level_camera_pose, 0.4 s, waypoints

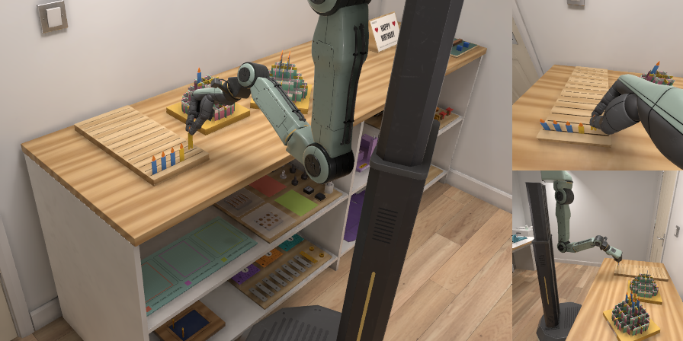R -160 788 1387, -43 87 -26, -54 -1 84, 0, tips 19 46 149, 22 63 150, 8 53 80, -13 49 72. Base. Camera 914, 2 56 83, 100 -4 0
R460697597457587474446499584000t500500500i500500500m500500500r500500500 B500500500

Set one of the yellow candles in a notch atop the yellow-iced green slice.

R460690603458587474446499584000t500506498i501495499
